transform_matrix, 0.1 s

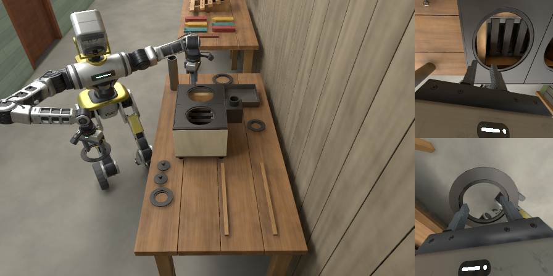R 357 -165 64, 0 0 -100, -71 -71 0, 71. L 331 398 257, 1 0 -100, 74 -68 1, 30. Base. Camera 1492 -200 1065, -64 37 -68, 51 86 -1
right matrix: 0.708 -0.706 -0.001 0.357 -0.706 -0.708 -0.004 -0.165 0.002 0.003 -1.000 0.064; gripper: 0.071
left matrix: 0.676 0.737 0.005 0.331 0.737 -0.676 -0.005 0.398 0.000 0.007 -1.000 0.257; gripper: 0.030
base: 0.000 0.000 0.000

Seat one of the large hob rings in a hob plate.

right matrix: 0.708 -0.706 -0.001 0.357 -0.706 -0.708 -0.004 -0.165 0.002 0.003 -1.000 0.065; gripper: 0.074
left matrix: 0.676 0.737 0.005 0.331 0.737 -0.676 -0.005 0.398 0.000 0.007 -1.000 0.256
base: -0.001 0.000 0.021
